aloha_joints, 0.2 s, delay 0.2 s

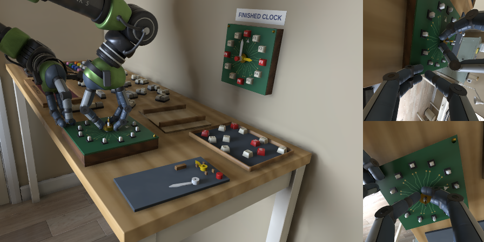R joints -18 20 50 12 -108 18, 464 -73 866, 1 -1 -100, 100 0 1, 8, tips 0 -14 142, 12 4 143, -12 18 146. L joints -15 -10 66 106 -58 53, 377 -33 869, 23 -65 -72, 25 -68 69, 3, tips 0 11 145, 12 -9 146, -12 -9 146. Torso joints 838. Base. Camera 395 -709 1129, 35 86 -37, 93 -35 6
[-0.266, -0.172, 1.151, 1.847, -1.007, 0.933, 0.02, 0.000, 0.011, 0.145, 0.012, -0.009, 0.146, -0.012, -0.009, 0.146, -0.315, 0.357, 0.868, 0.203, -1.882, 0.313, 0.06, 0.000, -0.014, 0.142, 0.012, 0.004, 0.143, -0.012, 0.018, 0.146, 0.838, 0.000, 0.000, 0.000]

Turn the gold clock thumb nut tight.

[-0.265, -0.164, 1.119, 1.863, -1.015, 0.906, 0.11, 0.000, 0.011, 0.145, 0.012, -0.022, 0.150, -0.012, -0.019, 0.149, -0.198, 0.188, 1.112, 0.661, -1.542, 1.177, 0.00, 0.000, 0.013, 0.127, 0.012, -0.007, 0.136, -0.012, -0.015, 0.129, 0.837, 0.000, 0.000, -0.001]
